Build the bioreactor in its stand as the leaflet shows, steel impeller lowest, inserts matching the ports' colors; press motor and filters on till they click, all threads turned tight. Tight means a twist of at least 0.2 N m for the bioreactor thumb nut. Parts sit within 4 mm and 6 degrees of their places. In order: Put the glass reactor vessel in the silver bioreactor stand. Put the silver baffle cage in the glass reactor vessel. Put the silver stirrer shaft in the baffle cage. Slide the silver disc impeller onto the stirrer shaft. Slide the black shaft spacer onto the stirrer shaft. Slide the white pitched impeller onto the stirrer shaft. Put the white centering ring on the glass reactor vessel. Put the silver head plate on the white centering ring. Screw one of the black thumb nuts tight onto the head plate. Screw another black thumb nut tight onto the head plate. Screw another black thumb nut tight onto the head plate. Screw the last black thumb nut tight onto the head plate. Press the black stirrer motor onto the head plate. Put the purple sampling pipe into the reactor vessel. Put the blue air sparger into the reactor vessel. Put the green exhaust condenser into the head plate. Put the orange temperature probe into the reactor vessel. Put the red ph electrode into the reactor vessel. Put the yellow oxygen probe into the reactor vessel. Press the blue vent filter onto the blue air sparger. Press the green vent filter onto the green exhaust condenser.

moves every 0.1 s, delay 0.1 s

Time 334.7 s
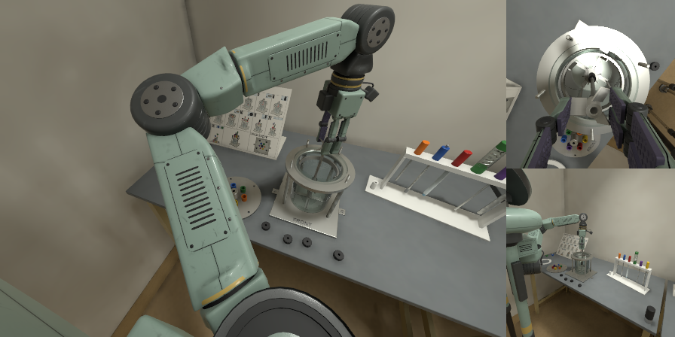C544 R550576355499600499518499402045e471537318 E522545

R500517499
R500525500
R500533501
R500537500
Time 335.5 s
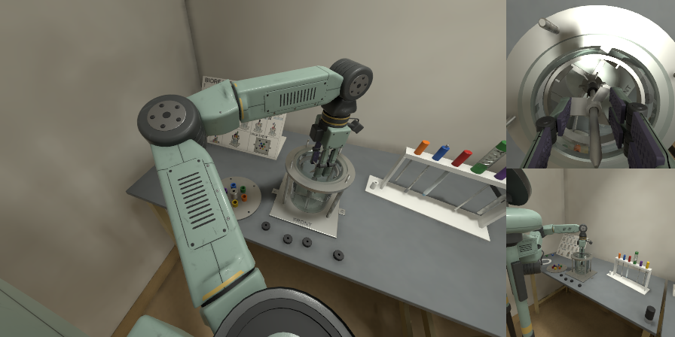C544 R550598355499600499518499402045e468546321 E522545

R500506500
hold
hold
hold
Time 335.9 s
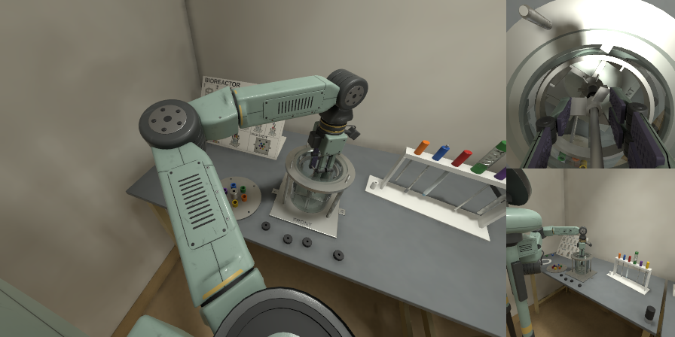C544 R550602355499600499518499402045e467548322 E522545

R500499500500500500510
hold
R500500500
hold
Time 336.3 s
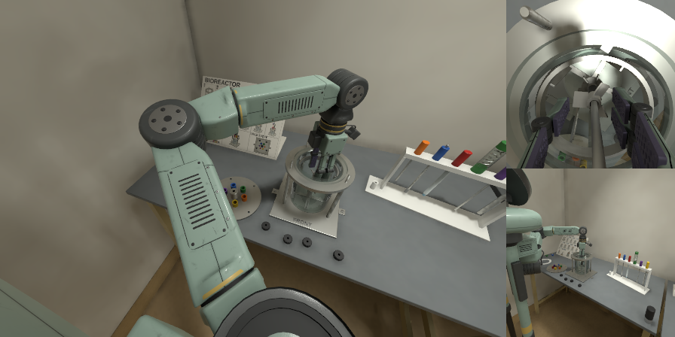C544 R550602355499600499518499402055e467548322 E522545

R500497500
R500492500
R500481500
R500469500
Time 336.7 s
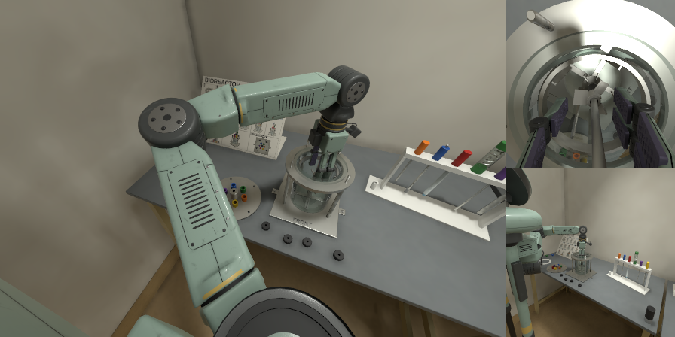C544 R550599354499600499518499402056e467547322 E522545

R500459500
R501453500
R500453501
R499464501
